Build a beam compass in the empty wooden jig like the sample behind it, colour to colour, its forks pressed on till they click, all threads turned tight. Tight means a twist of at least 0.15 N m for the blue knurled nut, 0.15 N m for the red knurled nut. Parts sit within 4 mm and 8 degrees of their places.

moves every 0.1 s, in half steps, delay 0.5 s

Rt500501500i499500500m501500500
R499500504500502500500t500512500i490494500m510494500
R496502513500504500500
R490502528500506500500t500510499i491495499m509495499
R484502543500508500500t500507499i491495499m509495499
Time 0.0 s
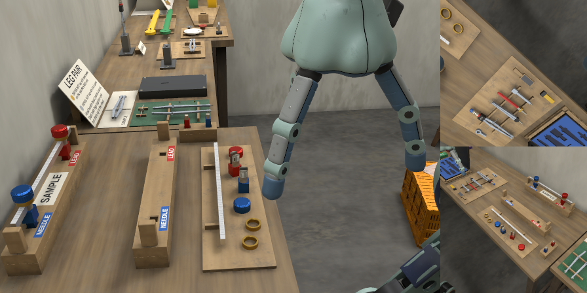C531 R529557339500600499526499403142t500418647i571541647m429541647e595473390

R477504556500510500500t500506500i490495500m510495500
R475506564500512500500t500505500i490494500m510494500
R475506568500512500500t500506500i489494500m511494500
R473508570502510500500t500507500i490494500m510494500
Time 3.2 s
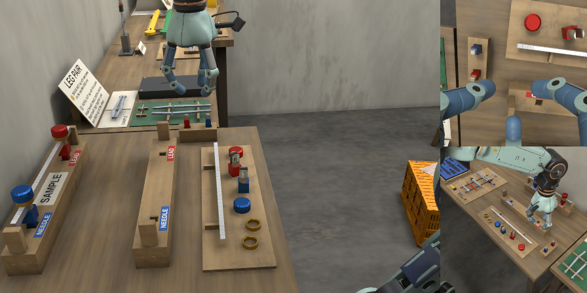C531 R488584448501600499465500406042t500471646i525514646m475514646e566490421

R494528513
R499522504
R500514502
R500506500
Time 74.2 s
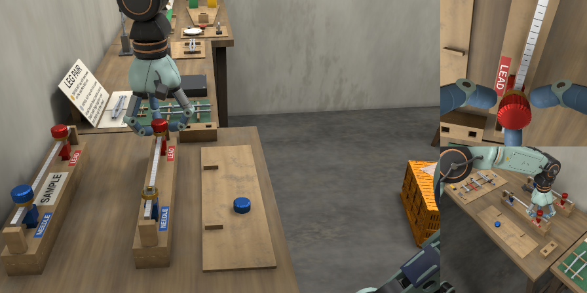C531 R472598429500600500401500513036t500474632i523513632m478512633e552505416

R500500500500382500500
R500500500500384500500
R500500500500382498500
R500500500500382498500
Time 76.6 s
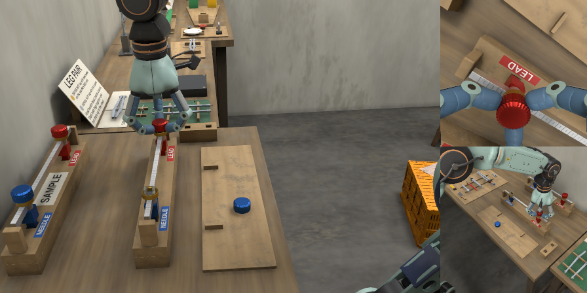C531 R472598429500600500502500400025t500479632i518510632m483510632e552506416

R500500500500618500500
R500500500500616502500
R502500500500616502500
R502498500500618500500
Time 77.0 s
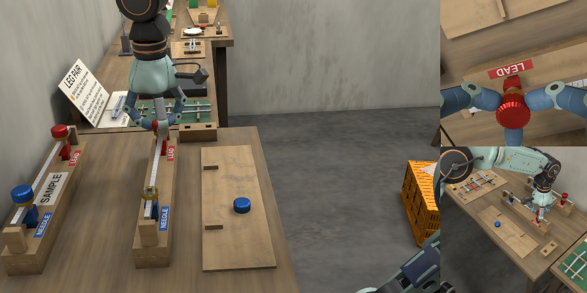C531 R472598429500600501423500436025t500479632i518510631m483510632e552506416

R500498500500618500500
R500500500500618502500
R500500500500620502500
R500500500500620500500
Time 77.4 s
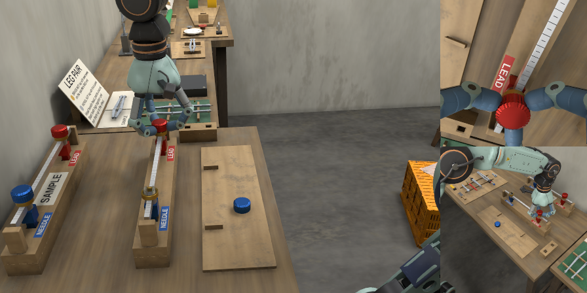C531 R472598429500600500402500519025t500479632i518510631m484510632e552506416

R500500500500618500500m507495496
R500498500502616500500
R500498500502618500500
R500500500500618502500
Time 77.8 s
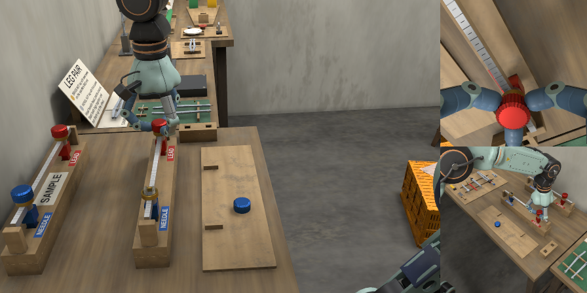C531 R472598429500600500454500589025t500479632i518510631m484510632e552506416

R500500500500616502500
R500498500500618500500
R500500500500610500500t500504498i495497497m505496497
R500500500502568500500t500501499i498499499m502499499
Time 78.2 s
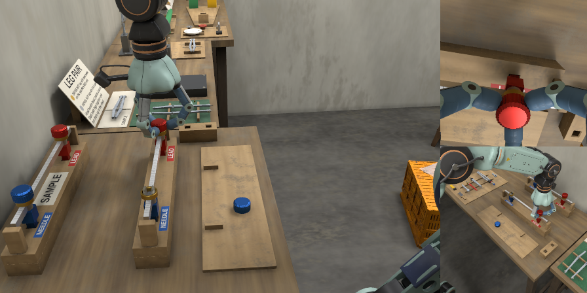C531 R472598429501600500541500591025t500479632i518510631m483510632e552506416

R500498500502514500500t500499500i501500500m499501500
R500498500500454500500t500497500i503502500m497502500
R500500500498408500500t500496500i503502500m497502500
R500500500500386500500
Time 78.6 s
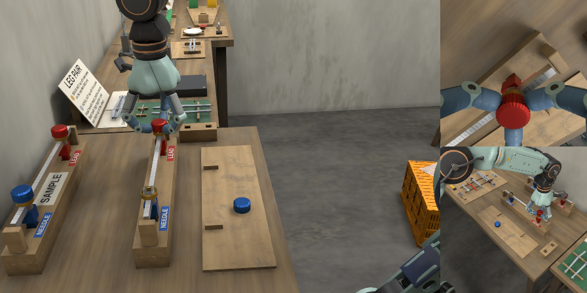C531 R472598429500600500597500526025t500479632i518510631m483509632e552506416

R500500500500382500500m497502500
R502500498500384498500
R502500500500382498500i501501500
R500500500498382500500
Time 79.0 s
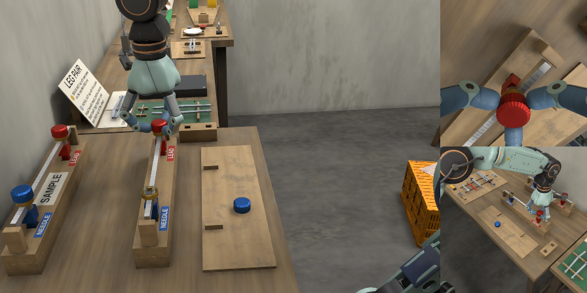C531 R472598429500600500595500532030t500477632i520511632m481511632e552506416

R500500500498382500500t500500501i500501501
R500500500500382498500
R500500500500384498500
R500502500500384500500
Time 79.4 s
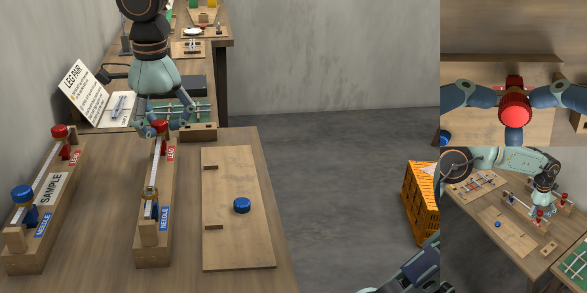C531 R472598429500600500535500594035t500474632i522512632m478513632e552506416

R500500502500382500500
R500500500500380498500
R500500500500384498500
R500500500500382500500
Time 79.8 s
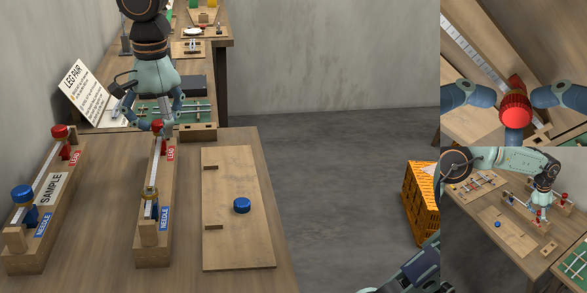C531 R472598429500600500449500586036t500474633i522513633m478513632e552506416

R500500500500382500500
R500500500500384498500
R500500500500382498500
R500500500500384498500
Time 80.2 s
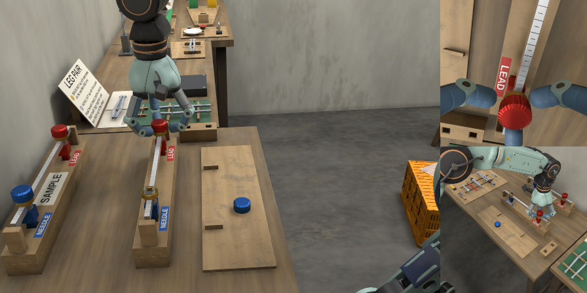C531 R472598429500600500401500514036t500474633i522513633m478513632e552506416

R500500500500384500500
R500500500500380500500
R500500500500384498500
R500500500500382498500
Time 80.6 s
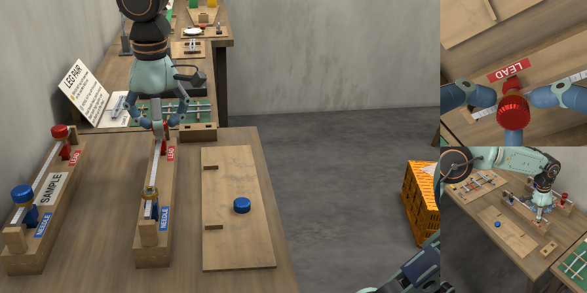C531 R472598429500600500428500431036t500474633i522513633m478513632e552506416

R500500500500382500500
R500500500500382500500
R500500500500390498500
R500500500500432498500
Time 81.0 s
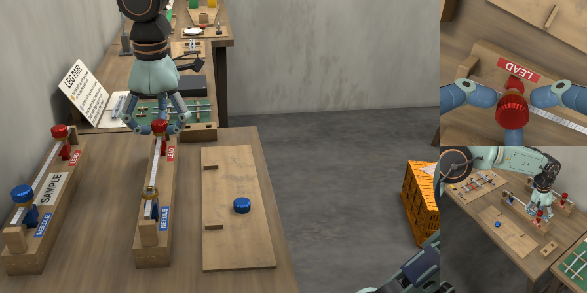C531 R472598429500600500509500400036t500474633i522513633m478513632e552505416

R500500500500476500500
hold
hold
Rt500505500i496497500m504497500
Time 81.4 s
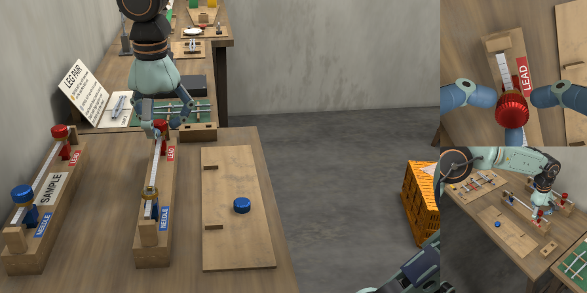C531 R472598429500600500583500444036t500474633i522513633m478513632e552506416

R500500500500510500500
R500500500500550500500t500505500i495497500m504498500
R500500500500592500500t500501500i495497500m504498500
R500500500500612502500t500499499i498500499m501500500
R500500500500616502500t500504497i493496495m506496496
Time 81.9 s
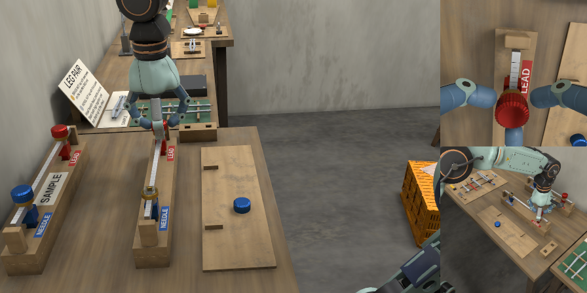C531 R472598429500600500592500461036t500474633i522513633m478513632e552506416

R500500498500616500500t500509494i488494491m512492491
R500500500500616500500t500512493i485492489m515490489
R500500500500618502500
R500500500500618502500i486493491m513491491
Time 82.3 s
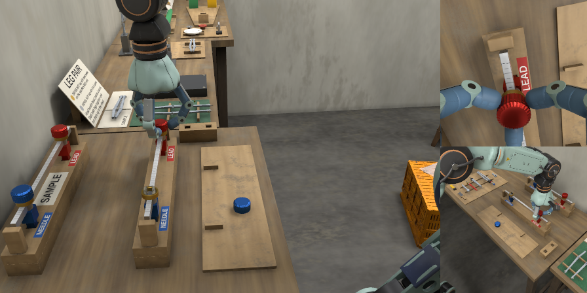C531 R472598429501600500572500431027t500478633i519510634m482511633e552506416

R500500500500616500500
R500500500500616500500i487493491
R500500500500616500500
R500500500500616500500
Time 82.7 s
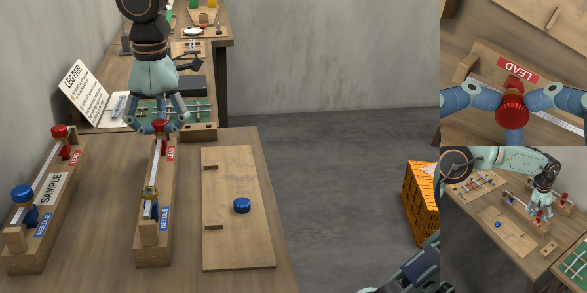C531 R472599429500600500491500400024t500479631i516509631m484510631e552506416

R500500500500616500500
R500498500500616502500
R500498500500620502500m513490490
R500500500500618500500
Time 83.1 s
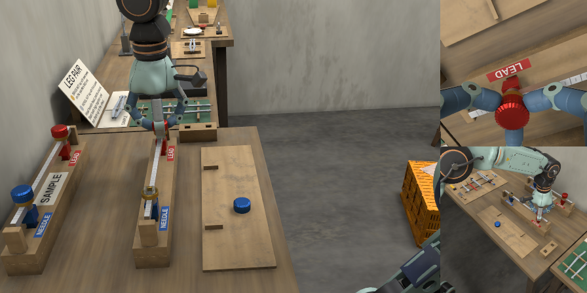C531 R472599429500600500416500445023t500479631i516509631m484510631e552506416

R500500500500616500500
R500500500500616502500
R502500500502616502500
R502498500500616500500
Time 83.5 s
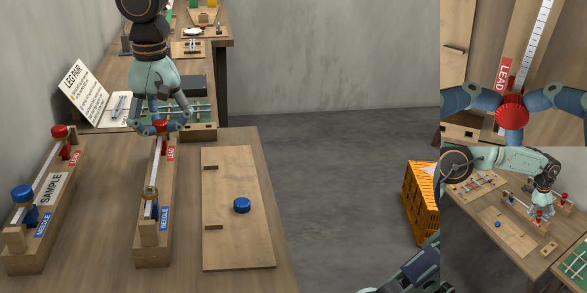C531 R472599429500600500405500531023t500479632i516509631m484510631e552506416

R500500500500618500500
R500500500500620500500
R500498498500616500500
R500498500502618502500
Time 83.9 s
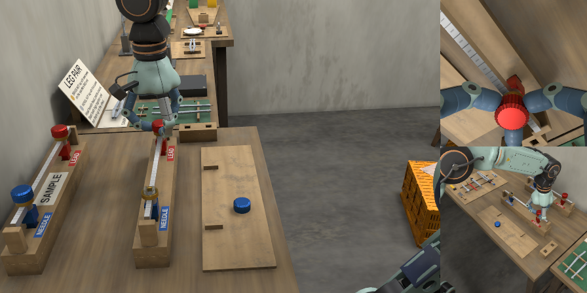C531 R472599429500600500465500594023t500479632i516509631m483510631e552506416

R500500500502616502500i488492492m512489490
R500500500500608500500t500508496i490494495m510492493
R500500500500566500500t500503499i496498499m504497498
R500500500500516500500t500499500i501501500m500501500
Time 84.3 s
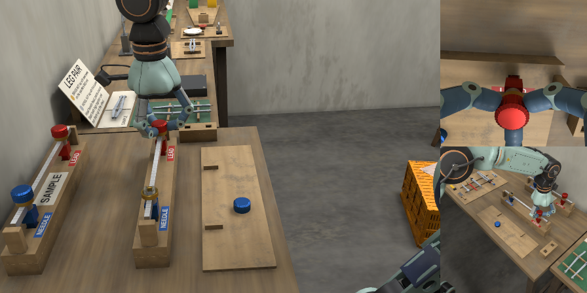C531 R472599429500600500551500586023t500479631i516509631m483510631e552506416

R502498498500456500500t500497500i502502500m498502500
R500500500500414500500t500496499i503502499m497502499
R500500500500396498500
R500500500500390498500m498501500
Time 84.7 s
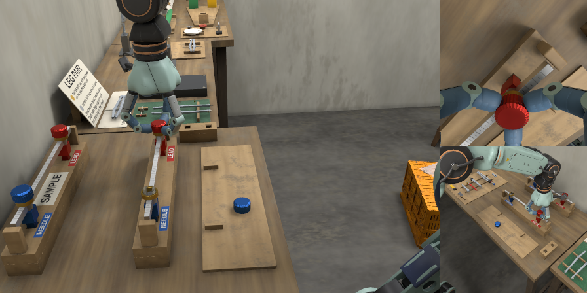C531 R472599429500600500598500517023t500479632i516509631m483509631e552506416

R500500500500390500500i502501500
R500500500500388500500t500500501i502501501m498501501
R500500500500390498500
R500500500498390498500
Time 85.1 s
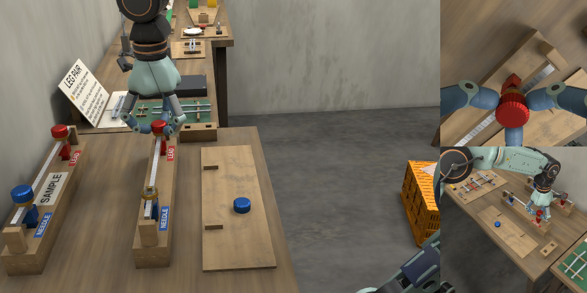C531 R472599429500600500592500539030t500476632i519511632m481511632e552506416

R500500500498390500500
R500500500500392500500
R500500500500392498500
R500500500500388498500
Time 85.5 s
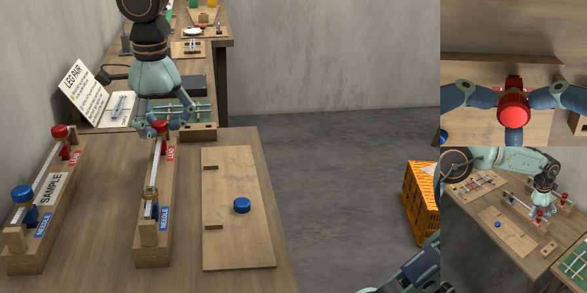C531 R472599429500600500533500595034t500474631i521512631m479512632e552506416

R500500502500390500500
R500500500500392500500
R500500500500390498500
R500500500500390498500
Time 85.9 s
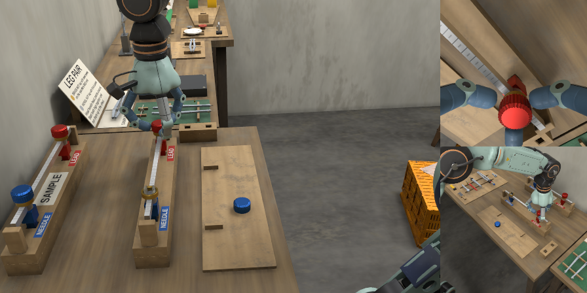C531 R472599429500600500452500588035t500474632i522512632m478513632e552506416

R500500500498392498500
R500500500498392500500
R500500500500392500500
R500500500500398500500t500506500i496498500m504498500
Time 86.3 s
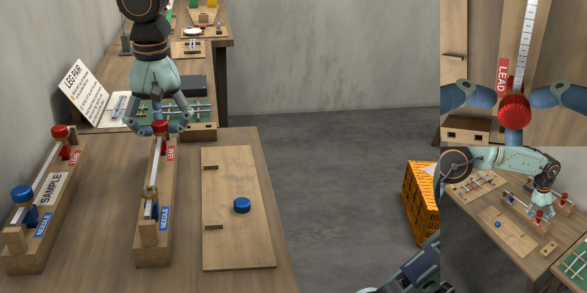C531 R472599429500600500403500522035t500474632i522512632m478513632e552506416

R500500500500438500500
R500500500500490500500m504498500
R500500500500546500500t500500501i496498500m501499500
R500500500502590500500t500500499i497498498m503498498
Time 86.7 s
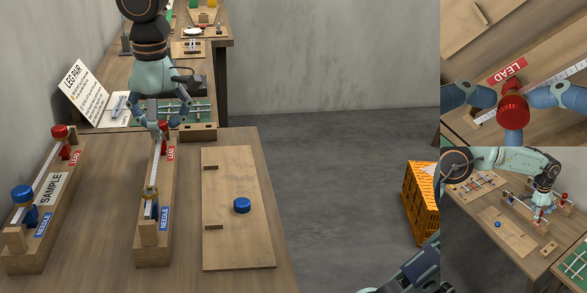C531 R472599429500600500418500443035t500474632i522512632m478513632e552506416

R500500500502610500500t500505496i491495494m509494494
R500502500500614500500t500510493i486493490m514491490
R500500500500616502500t500511493i486493490m514491490
R500498500500618502500t500510494i486493491
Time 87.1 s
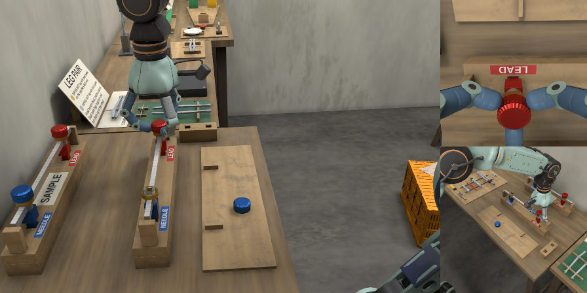C531 R472599429500600500452500412028t500479632i519511632m481512632e552506416

R500498500500616502500i487493492
R500500500500616500500
R500500500500616500500
R500498500500616502500
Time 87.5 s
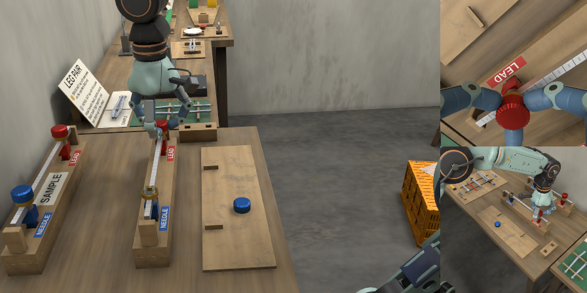C531 R472599429501600500405501470024t500479631i517509631m482510631e552506416

R500498500500614502500
R500500500500616500500
R500500500500616500500
R500500500502614500500
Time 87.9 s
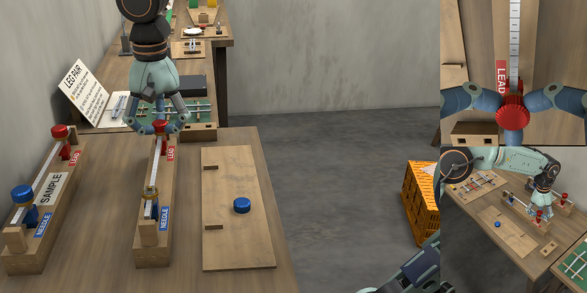C531 R472599429500600500416500554024t500480631i517509631m483510631e552506416

R502500500502600500500t500508496i488495494m511492493
R502500498500580502500t500506497i490498496m507492495
R500500498500574502500t500507497i488499495m508489494
R500500498500570500500t500508496i485499493m509487492
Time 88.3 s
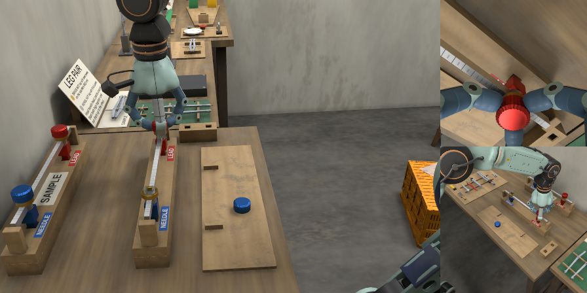C531 R472599429500600500489500599024t500480631i517509631m483510631e552506416

R500500500500544500500t500509495i484498491m511487491
R500500500i483498491m510487491
hold
hold
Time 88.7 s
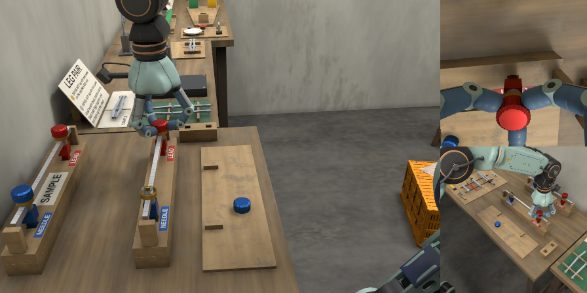C531 R472599430500600500559500581024t500480631i519506631m484513631e552506416

R500500500500492500500t500505498i491498496m506494496
R500500500500482500500t500501500i500499500m501500500
R502500498500482500500t500498500i502501500m498501500
R502496498500486500500t500496499i503502499m497502499
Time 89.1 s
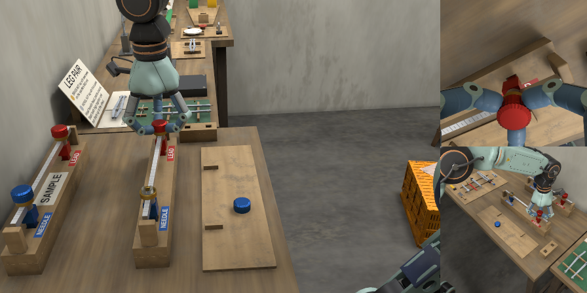C531 R472599429500600500582500557024t500480631i519506631m485512631e552506416

R500482500t500493500i505504500m494502500
R500468500500496500500i504506500m494501501
R509470493500486500500t500496501
R522480483500470498500i500503501m497500501
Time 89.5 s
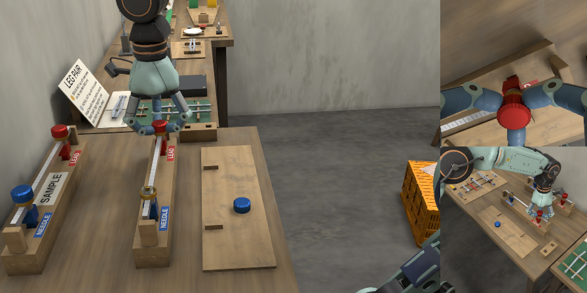C531 R472599430500600500578500562025t500480632i519507632m484513632e552506416

R540490466500450498500
R558498450500432500500
R576506435500424500500
R583514430500424498500
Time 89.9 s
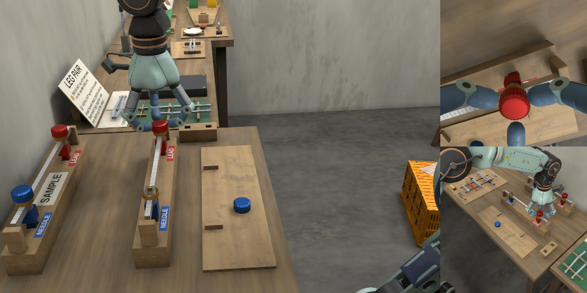C531 R472595429500600500573500568037t500474632i524511632m479515632e553504416

R587524425500422498500
R585532428500424498500
R576538435498424498500
R567546444498426498500
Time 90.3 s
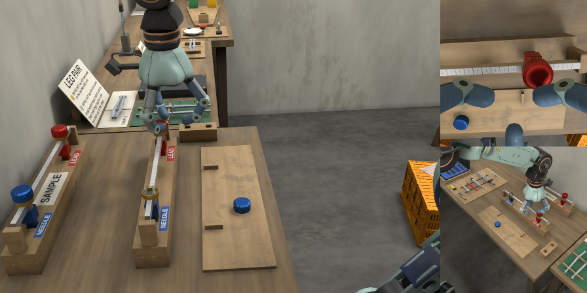C531 R480593422500600500544500590040t500472632i524514633m476514632e559496412

R547552461500442498500
R527552476500462500500
R512540488498482500500
R504524497
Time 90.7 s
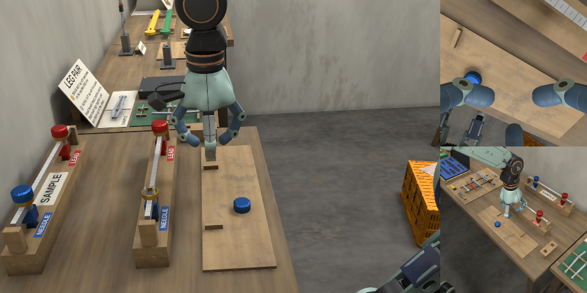C531 R499598406500600501487499599040t500472632i524514633m476514632e570486405

R500510502
hold
R500500500500500500500
hold
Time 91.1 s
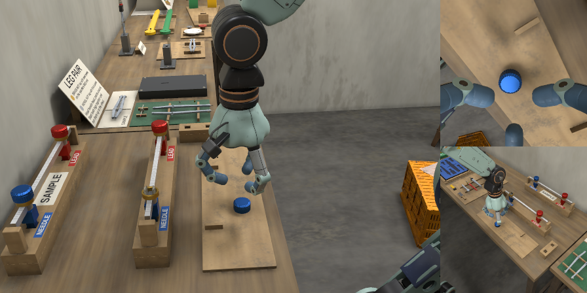C531 R509609396500600501445499584040t500472632i524514633m476514632e571485401

R500502500
R498516500
R498530500
R498534500
R500532500t500501500m500499500
R500522500t500503499i496498498m503498498
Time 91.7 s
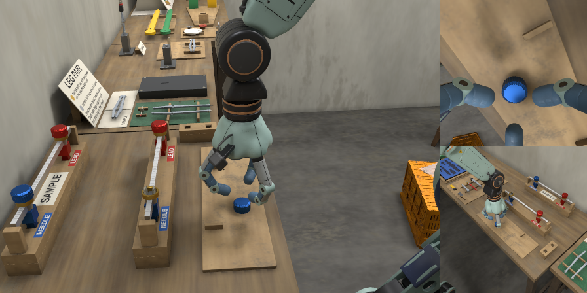C531 R510612396500600500443500582040t500472632i524514633m476514632e569486401

R502514500t500503500i497498499m503498500
R500506500t500502500i497499499m502499499
R500502500t500503499i496498498m504498498
Rt500499500i499500500m500499500
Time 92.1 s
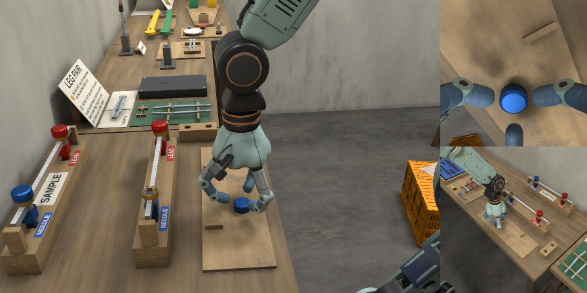C531 R510617396500600500444500583040t500472632i524514633m476514632e566489400

Rt500501499i497498499m503498499
Rt500503501i498498502m502499502
hold
Rt500504501i497498501m503499501
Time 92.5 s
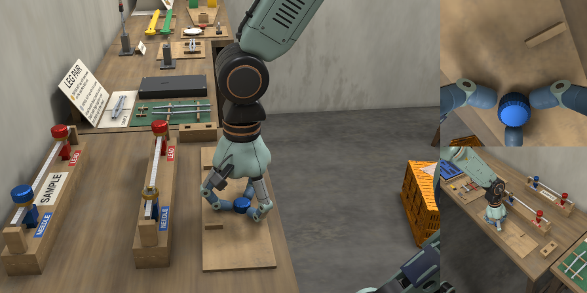C531 R510621396500600500444500583034t500475632i521512632m478513632e564491400

Rt500499500i499500500m500499500
Rt500501499i497499498m503498498
Rt500503498i494497496m505497497
Rt500504498m506497496
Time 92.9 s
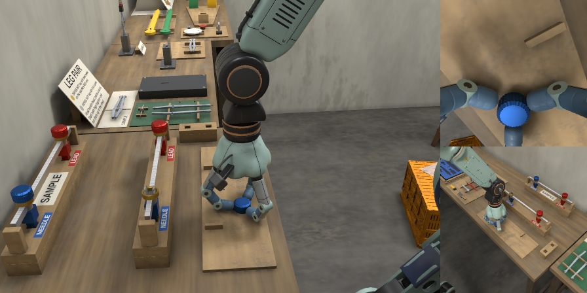C531 R510621396500600500444500583029t500476631i519511631m481511631e564491400

Rt500505498i494496497m506497497
hold
hold
R500490500
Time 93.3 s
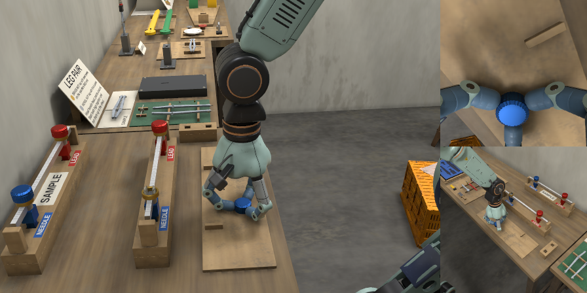C531 R510621396500600500444500583027t500478632i518510632m482510632e564491400

R500480500500496500500
R496468499500480500500
R492460497500460498500
R483456492500430498500
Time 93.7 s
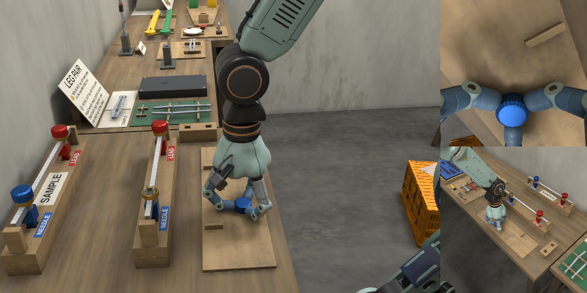C531 R510621396500600500444500583025t500479632i517510632m482510632e564491400

R474456487500404500500
R470460486500396500500
R465460483500392500500
R465462483500394498500
